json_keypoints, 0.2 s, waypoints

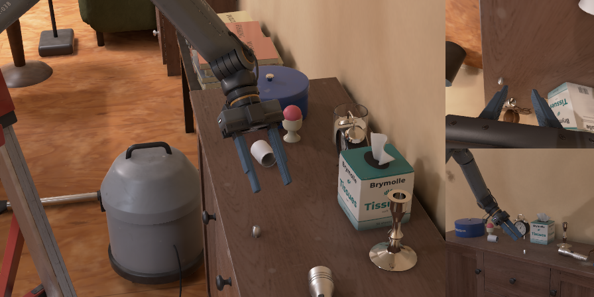R 587 368 70, 61 -38 -69, 53 85 1, 58. Camera 1292 -695 903, -53 68 -51, 80 60 -4
{"arm": {"points": [513.2, 413.1, 152.9, 566.3, 334.8, 69.5, 607.4, 400.7, 69.9]}}

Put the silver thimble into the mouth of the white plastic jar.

{"arm": {"points": [519.0, 382.9, 148.1, 578.4, 315.0, 64.6, 606.3, 360.7, 64.5]}}
